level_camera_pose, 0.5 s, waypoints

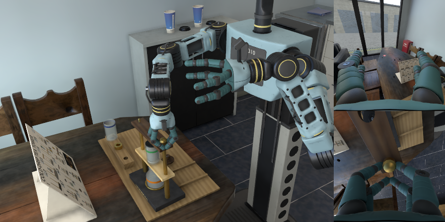R -49 679 911, 0 100 0, 99 0 16, 20, tips 19 -18 131, 19 18 131, -19 7 127, -19 -5 127. L 50 347 722, -99 7 -11, -11 -3 99, 112, tips 19 66 131, 19 -66 131, -19 -66 131, -19 66 131. Base. Camera 992, -3 51 86, 100 6 0
R488670478500600500599500516020t500500500i500500500m500500500r500500500 L512587431401507489489497599112t500500500i500500500m500500500r500500500 B500500500

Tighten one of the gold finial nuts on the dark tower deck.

R482670480499600500544500410005t500512496i500480492m500492496r500508496 L512587431401507489489498599112
